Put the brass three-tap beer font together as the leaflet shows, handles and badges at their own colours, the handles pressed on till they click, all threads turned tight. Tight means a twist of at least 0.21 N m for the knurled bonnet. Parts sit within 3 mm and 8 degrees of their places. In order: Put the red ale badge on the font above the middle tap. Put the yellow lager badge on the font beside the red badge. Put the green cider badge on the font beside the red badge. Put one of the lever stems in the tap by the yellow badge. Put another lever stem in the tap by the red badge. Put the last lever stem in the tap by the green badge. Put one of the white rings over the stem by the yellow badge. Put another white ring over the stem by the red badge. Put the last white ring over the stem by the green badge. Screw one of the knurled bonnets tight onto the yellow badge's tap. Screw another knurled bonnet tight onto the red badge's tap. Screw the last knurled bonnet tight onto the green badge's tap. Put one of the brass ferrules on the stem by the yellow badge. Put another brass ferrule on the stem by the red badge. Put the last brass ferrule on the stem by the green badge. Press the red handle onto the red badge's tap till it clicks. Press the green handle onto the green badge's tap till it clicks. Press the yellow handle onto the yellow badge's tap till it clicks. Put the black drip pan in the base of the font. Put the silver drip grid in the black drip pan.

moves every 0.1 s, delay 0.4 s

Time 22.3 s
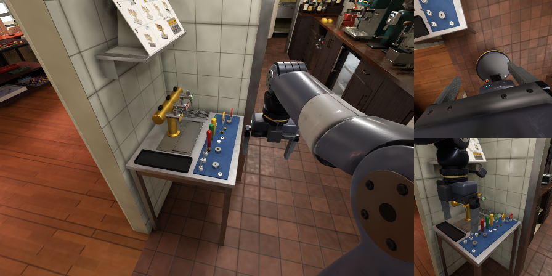C540 R540605349500600500599500487110e541534265 E508540

hold
B501499501
B503496504
R501500500 B506492509
B509488513
B512484517
B515480521
B518477525
B521474529
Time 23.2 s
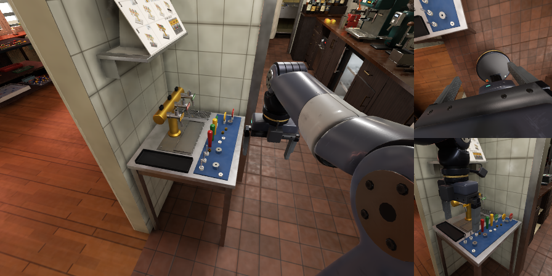C540 R541605349500600500599500487110e541534265 E508540

B523470533
B526467537
B529464541
B531461543
B534457548
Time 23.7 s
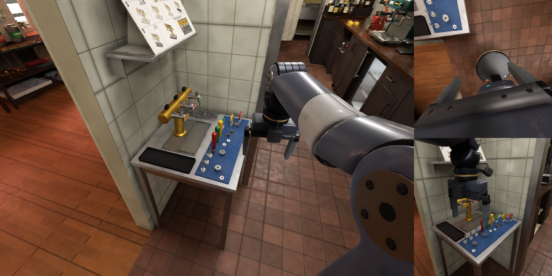C540 R541605349500600500599500487110e541534266 E508540

B537455551
B538454552
B540451555
B541449557
B544447559
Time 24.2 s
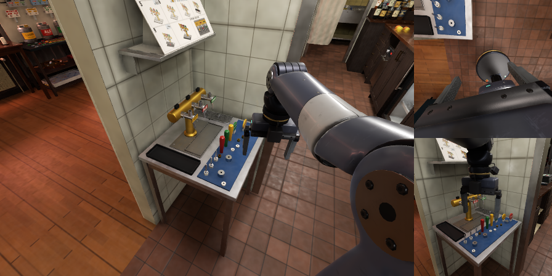C540 R540605349500600500599500487110e539534264 E508540

B545446561
B546445563
B547444564
B547443564
B549442566
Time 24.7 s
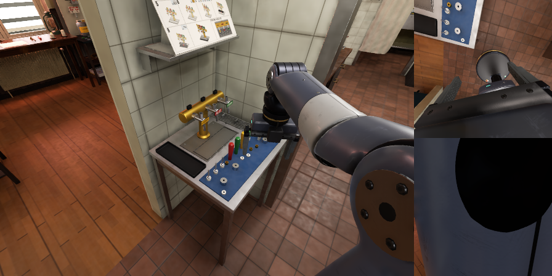C540 R540605349500600500599500487110e541534266 E508540

B548443565
B548443565
B547443565
B547444564
B547443564
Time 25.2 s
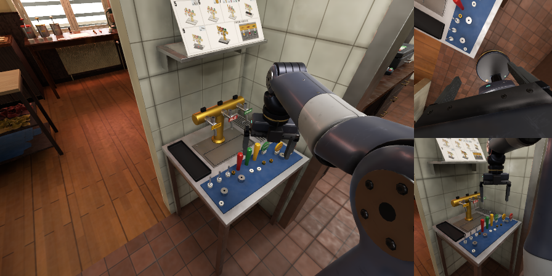C540 R540605349500600500599500487110e538534264 E508540

B546445562
B544446560
B543448559
B542450557
B541451556
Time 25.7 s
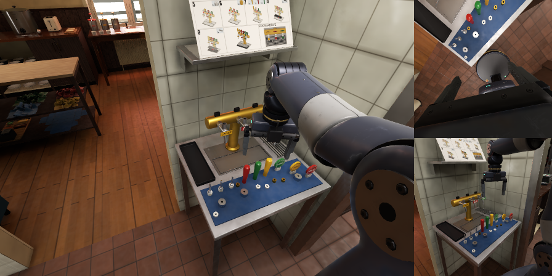C540 R540605349500600500599500487110e538534264 E508540

B539452554
B536455550
R499499499 B534457548
B532460544
B529464541
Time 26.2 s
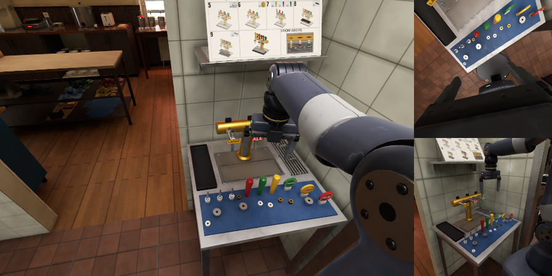C540 R540605349500600500599500487110e538534264 E508540

B527466538
B524469534
B521473529
B519476527
B516480522
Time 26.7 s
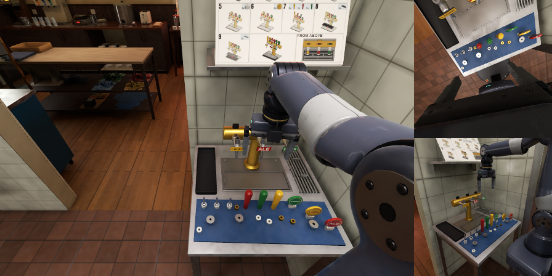C540 R540605349500600500599500487110e539534264 E508540

B513484518
B509488514
B506491509
B503495505
hold
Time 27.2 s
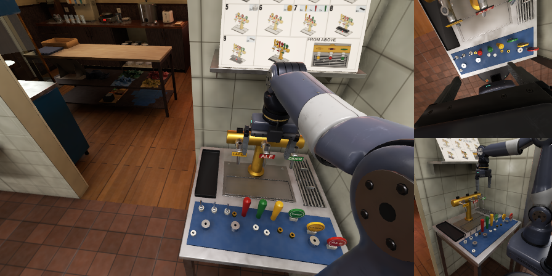C540 R540605349500600500599500487110e540534265 E508540

hold
hold
hold
E498501
E482508
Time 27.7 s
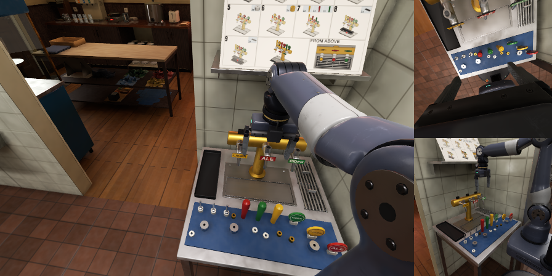C540 R540605349500600500599500487110e541534266 E508540

E459519
E440528
E440528
hold
hold
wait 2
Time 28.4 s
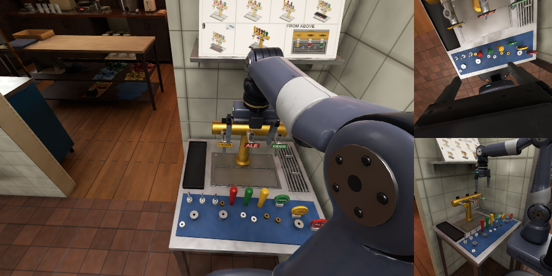C544 R524604354500600500600500501110e536532271 E500544

hold
hold
hold
R507505498501500500465
R515512495503500500500
R526521491506500501500
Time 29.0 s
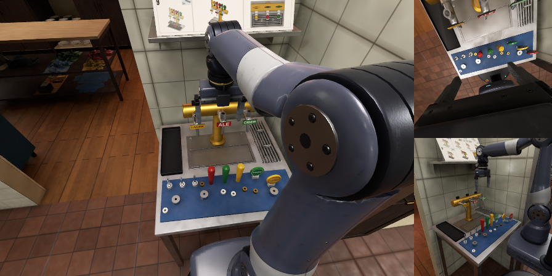C548 R506602356500600500599500515110e529531276 E492547

R534528489507500501500
R539531488508500501500
R540532489509500501500
R539532489509500501500
R539532488508500501500
R539533488508500501500
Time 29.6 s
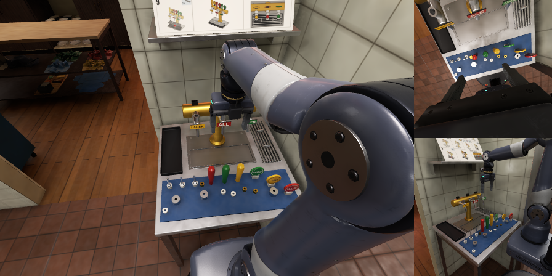C548 R516611353499600507599500515083e532530269 E492547

R539532488509500500500
R540532488509500500500
R540533488508500501500
R539533489508500501500
R539532489508500501500
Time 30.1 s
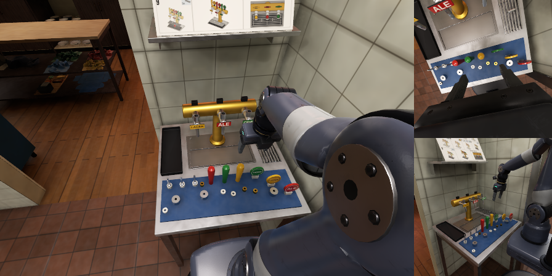C548 R537629348496597523599501515075e532530261 E492547

R539533489508500501500
R540534488509500500500
R539533488509500500500
R538533489508500500500
R533531492507500500500
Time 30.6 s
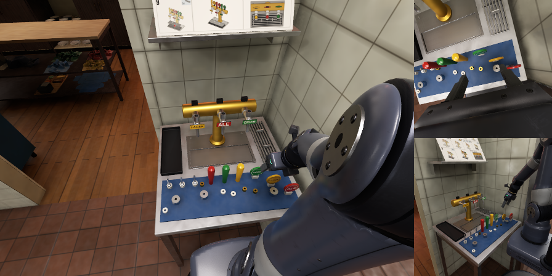C548 R560648341493592539599501515075e538531272 E492547

R527529494506500500500
R516521498
R507513501
R501505502
R500501501501500500500
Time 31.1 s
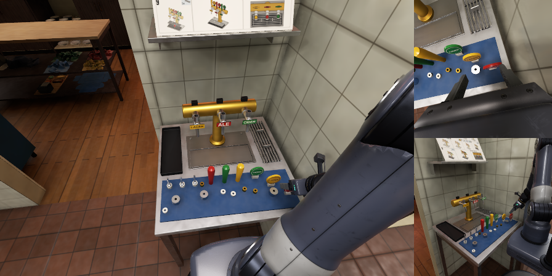C548 R578664336492585551599501514075e558536285 E492547

hold
R499500500
R499500500
hold
hold
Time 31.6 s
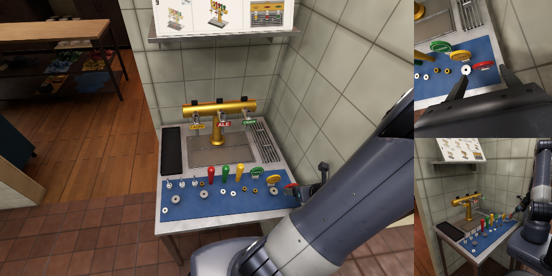C548 R583671336492584554599500514075e567541289 E492547

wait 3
R500503502
R500506505
R500511509
R500516511
R499517512
R499515510
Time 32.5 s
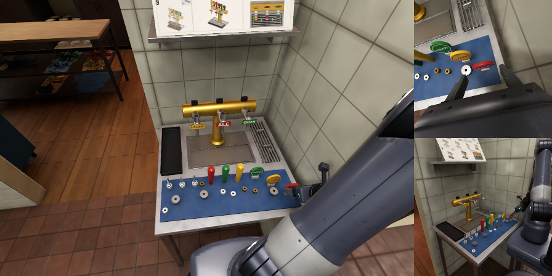C548 R583671336492583555599500514075e568541290 E492547

R498511507
R499506504
hold
R500500500
R500500500500500500479
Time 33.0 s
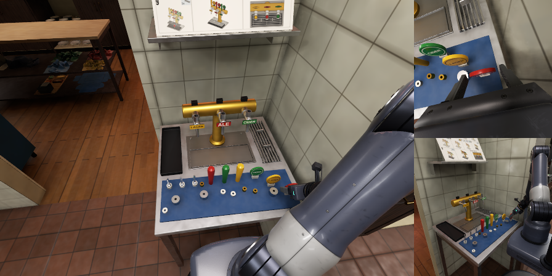C548 R582679342492583554599500515075e574547298 E492547

hold
hold
hold
hold
hold
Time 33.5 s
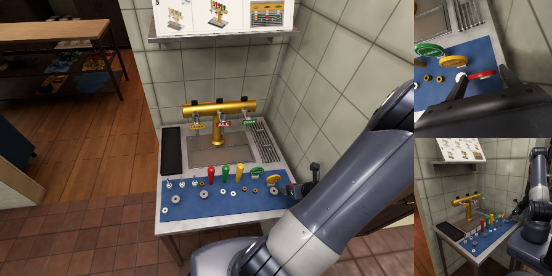C548 R582681343492583555599500514073e575549300 E492547

R500500499500500500495
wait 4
R499494500
R499488500
R498478502
R495470505
R489462510
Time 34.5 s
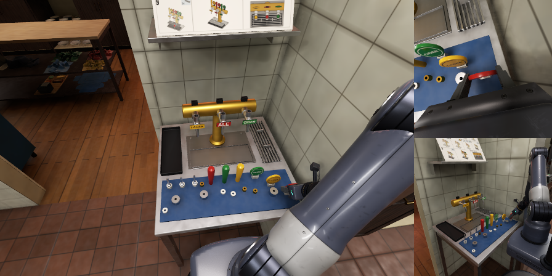C548 R582681343492583555599500514058e575549300 E492547

R484459516
R480460521
R476463526500500500500
R473468529
R470470532
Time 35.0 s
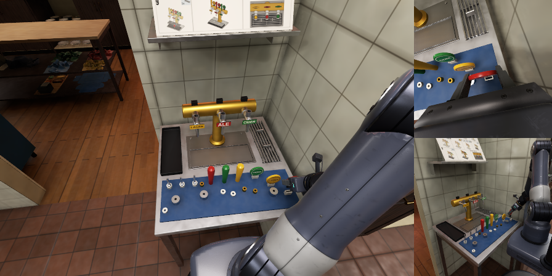C548 R580668345492584554599500514058e562540292 E492547

R469472533
R468472533
R469473532
R469472532
R469473532
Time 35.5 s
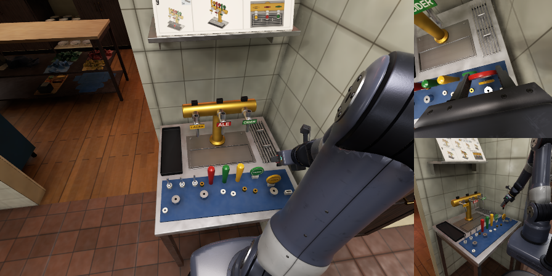C548 R566649359492584554599500515058e544533283 E492547

R469472533
R470473532
R469473532
R469474531
R469474532
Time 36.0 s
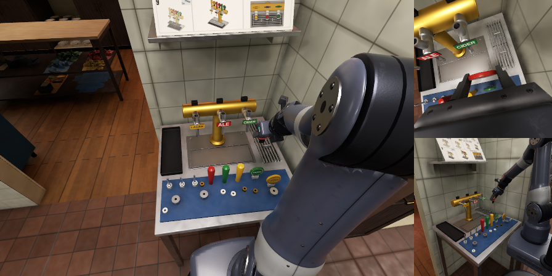C548 R549634377492584554599500515058e537532281 E492547

R469474532
R469475532
R468480534
R468488534
R471496534
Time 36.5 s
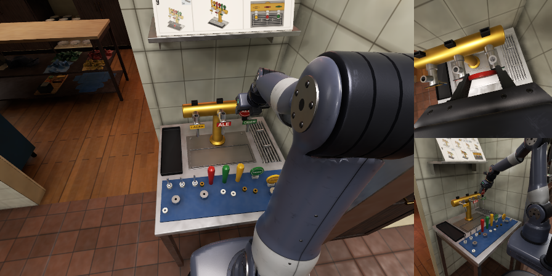C548 R532620394492584554599500515058e534533287 E492547

R476500531
R485501523
R494499512
R499499505
hold
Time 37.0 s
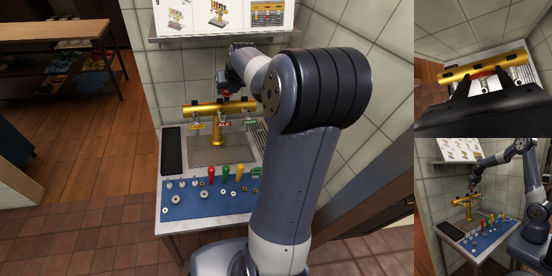C548 R515612412492584554599500514058e529538300 E492547

hold
hold
R500499499
hold
hold
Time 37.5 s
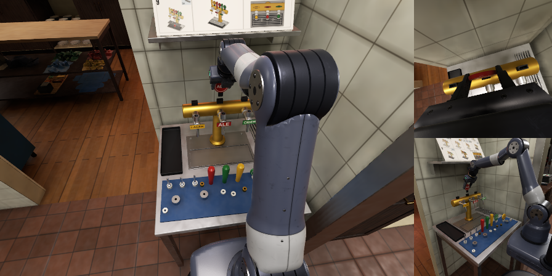C548 R511612419492584554599500515058e527541307 E492547

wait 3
R501499499
R501499498
hold
hold
R501499499
hold
hold
R500501498500499500500
R500505498501499499500
R500507498501499499500
R499508498
R500507498500499500500
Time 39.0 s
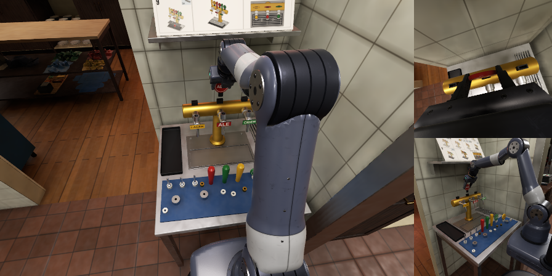C548 R511612419492584554599500515058e527541306 E492547

R500505499
R501503499
hold
hold
hold
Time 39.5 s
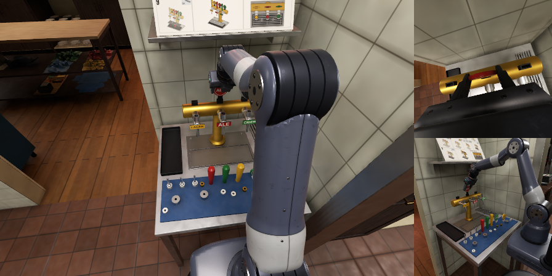C548 R510616418492583555599499517058e527541306 E492547

R501501499
R501503499
R501505499
R501505499
R501504499
R501502499
hold
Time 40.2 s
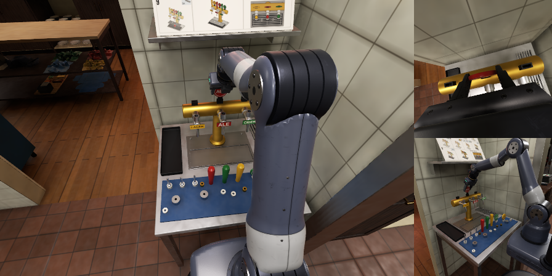C548 R510618418491583555599499517058e527541307 E492547

hold
R501500499500500500517
hold
R500499499
hold
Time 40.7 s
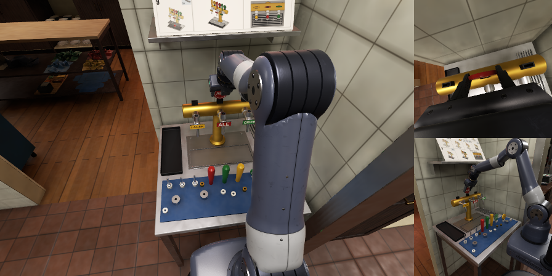C548 R510620418491583555599499517058e527542308 E492547

hold
hold
hold
R501493495
R503488490
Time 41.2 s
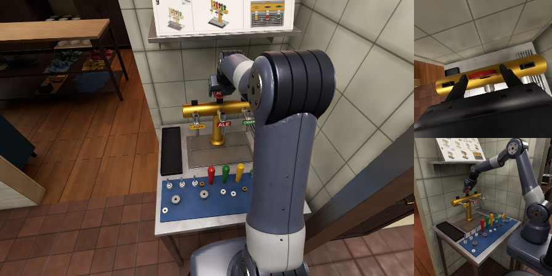C548 R510620418491583554599499517075e527542308 E492547

R506485482
R510488475
R517500468
R524514463
R527522460
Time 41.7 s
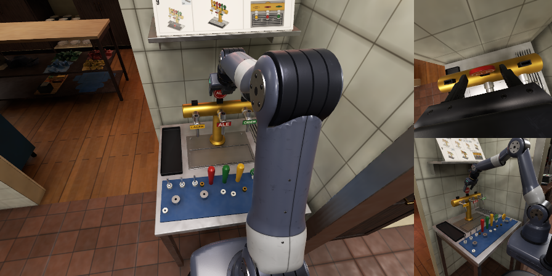C548 R511616415491583555599499517075e527540305 E492547

R527524461
R528525460
R528525461499501500500
R527525461
R528526460
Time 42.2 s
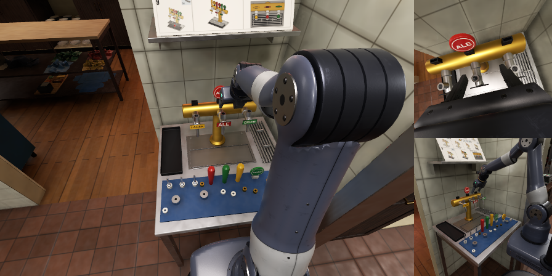C548 R522621397491583555599499517075e531534292 E492547

R528526462
R528527463
R529529465
R531531467
R532531469
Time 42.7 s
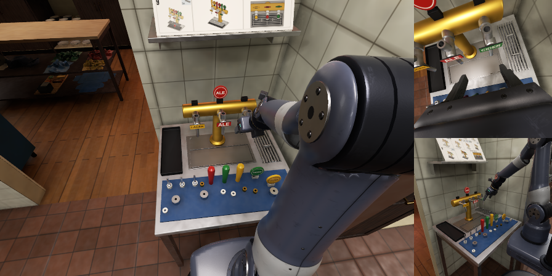C548 R537635376492583555599500516075e534532281 E492547

R532532468
R531532468500501500500
R531532469
R527530475
R521528480
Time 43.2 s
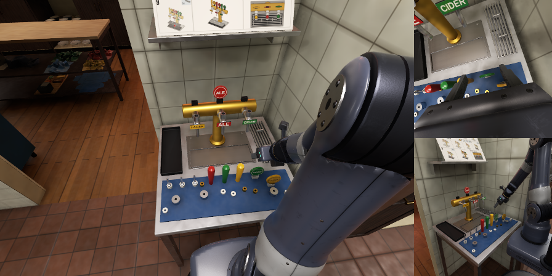C548 R553651359492583554599500516075e539532282 E492547

R513521489
R506513497
R501506501
hold
hold
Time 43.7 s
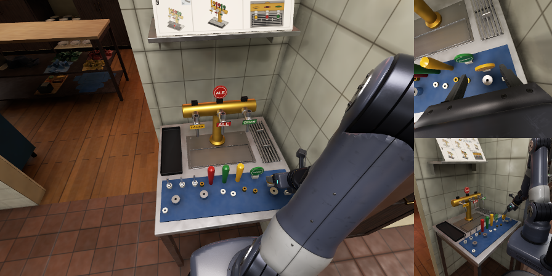C548 R567667345492583555599500515075e555537292 E492547

hold
R500500500
R500501500
R499503502
R498506504
R498512508
R498517511
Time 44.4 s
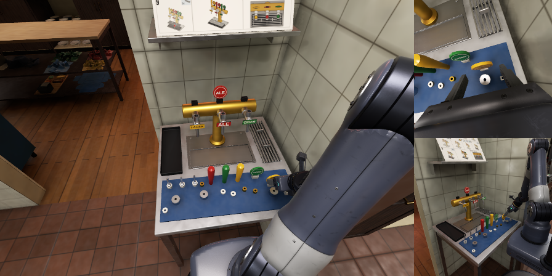C548 R568670345492583554599500515075e558540295 E492547

R498519512
R498516510
R498511507
R499506504
hold
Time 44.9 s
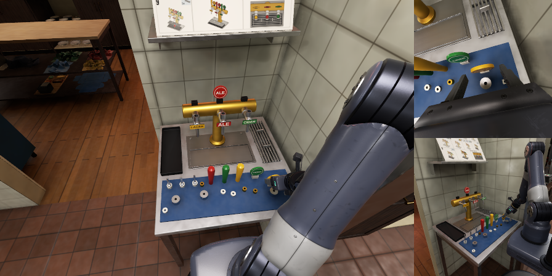C548 R567675348492584554599500515075e561544302 E492547

R500500500
R500500500500500500479
hold
hold
hold
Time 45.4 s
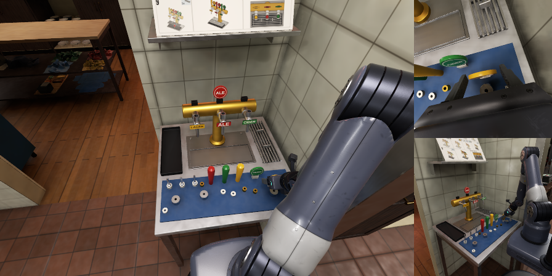C548 R567680352492584554599500515075e564548308 E492547

hold
hold
R500499500500500500495
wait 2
R500500499
hold
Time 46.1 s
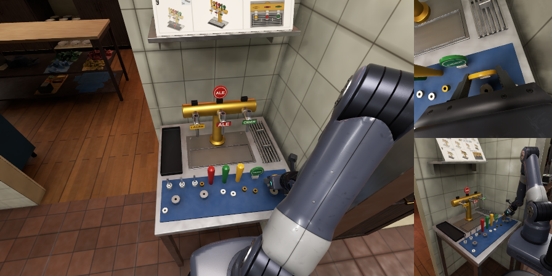C548 R567680352492584554599500515058e564548309 E492547

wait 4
R499500500
hold
hold
hold
R500494500
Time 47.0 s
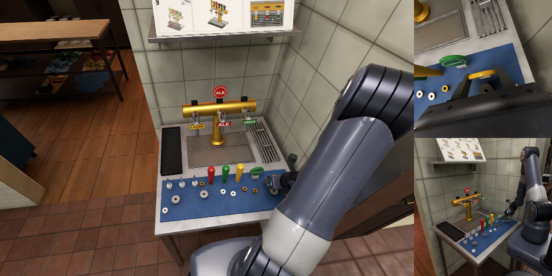C548 R567680352492584554599500515058e564548309 E492547

R499487500
R496478502
R491471505
R482465509
R475460513
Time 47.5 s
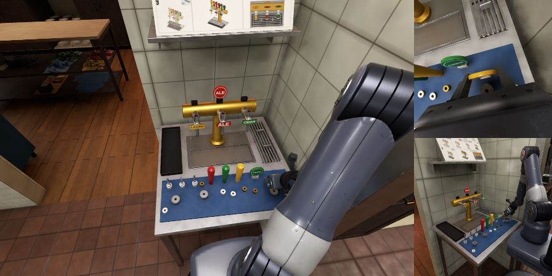C548 R566679352492584554599500515058e563548308 E492547

R472460516
R471461517
R471462516
R471461516
R470460516
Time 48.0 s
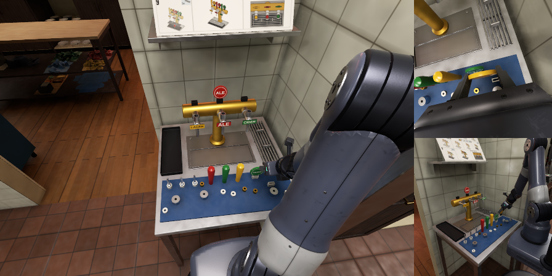C548 R558661357492584554599499515058e549537294 E492547

R470460517
R470459518
R470459517
R469463518
R467467521
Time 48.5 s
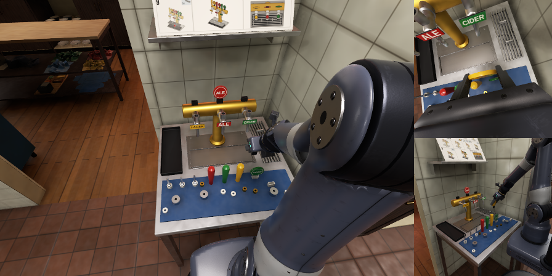C548 R542641365492584554599499515058e536531277 E492547

R465476526
R463484531
R461490535
R461492535
R460493535
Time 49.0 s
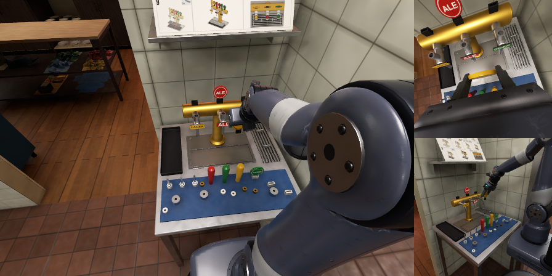C548 R524621376492584554599499515058e533530270 E492547

R461493534
R461493535
R462493535
R466493533
R470494531
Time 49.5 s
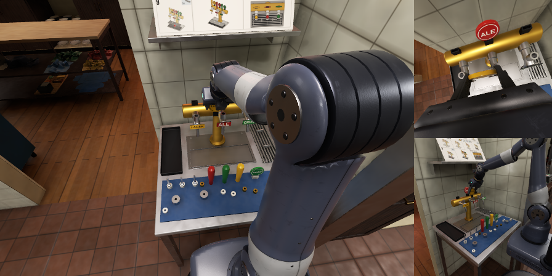C548 R503616394492584554599499515058e528533285 E492547

R480496524
R491497515
R498498507
hold
R501499500
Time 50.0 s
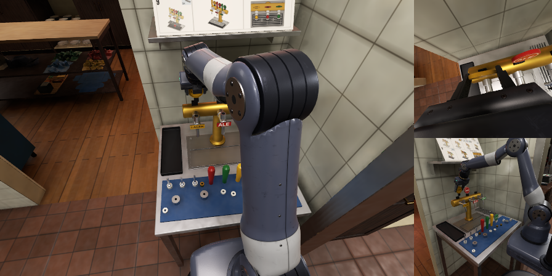C548 R484613412492584554599500515058e519540303 E492547

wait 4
R502499499
hold
R502499498
hold
hold
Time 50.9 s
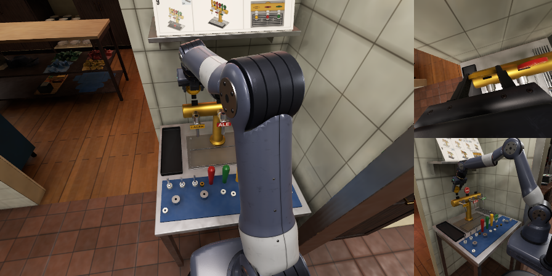C548 R483612415492584554599500515058e517542307 E492547

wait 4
R501501499
R501504498501499500500
R501507498
R501507498501499500500
R501506498501499500500
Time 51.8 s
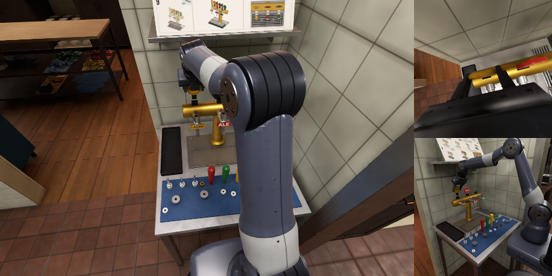C548 R483612415492584554599500515058e517542306 E492547

R501504499
R501502499
hold
R501499499
hold
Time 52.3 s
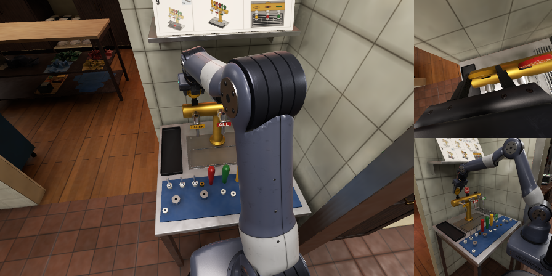C548 R483616414491583555599499517058e517542306 E492547

hold
R501501499
R501503499
R501505499
R501505499
R501504499
R501503499
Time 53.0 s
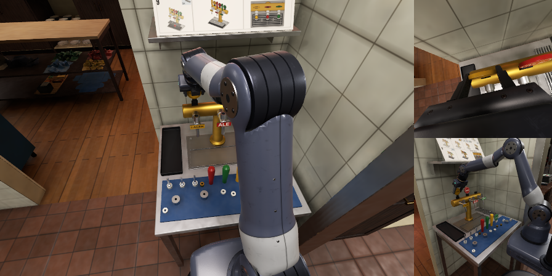C548 R483617414491583555599499517058e517542306 E492547

hold
hold
R501499499500500500517
hold
hold
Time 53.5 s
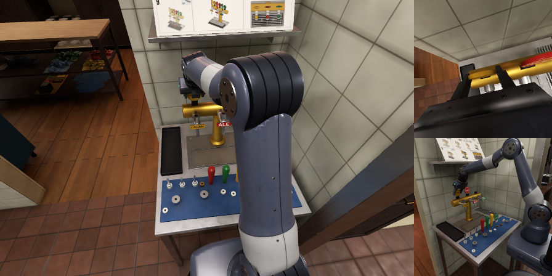C548 R483620414491583555599499517058e517543307 E492547

hold
hold
hold
hold
R501494496
